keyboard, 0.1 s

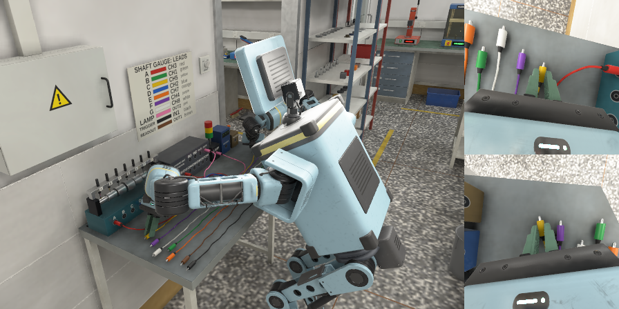R 99 808 1714, 11 86 49, 98 -1 -20, 12. L -323 809 1035, -26 87 -43, -85 0 53, 12. Base. Camera 829, -1 44 90, 100 3 0

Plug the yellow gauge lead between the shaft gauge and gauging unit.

R> a3 r13 s5 q2 x12 L> r9 w3 e3 x12
